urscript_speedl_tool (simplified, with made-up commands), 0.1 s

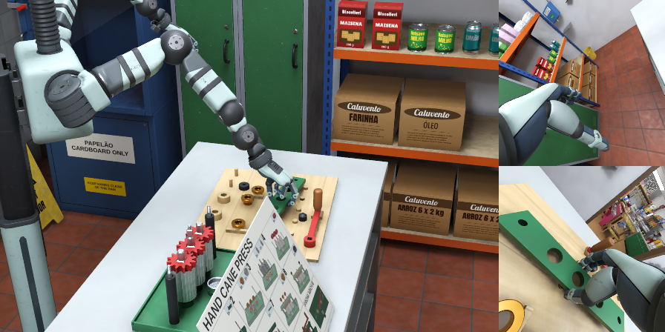R 60 976 1648, -1 100 0, 92 1 -39, 41, tips 12 12 105, 20 66 105, 4 66 105, -8 35 48. L -245 766 2239, 0 100 0, -93 0 -36, 81, tips 13 10 103, 18 -89 104, 3 -89 105, -11 -90 102. Base. Camera 1013, -1 47 88, 100 3 0

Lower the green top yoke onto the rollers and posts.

right: speedl(in_tool([0.000, 0.000, 0.000, 0.00, 0.00, 0.00]), a=5)
right: rq_move(171)
right: set_thumb([0.000, 0.000, 0.000])
right: set_index([0.000, 0.000, 0.000])
right: set_middle([0.000, 0.000, 0.000])
right: set_ring([0.000, 0.000, 0.000])
left: speedl(in_tool([0.000, 0.000, 0.000, 0.00, 0.00, 0.00]), a=5)
left: rq_move(0)
left: set_thumb([0.000, 0.000, 0.000])
left: set_index([0.000, 0.000, 0.000])
left: set_middle([0.000, 0.000, 0.000])
left: set_ring([0.000, 0.000, 0.000])
set_base([0.000, 0.000, 0.00])
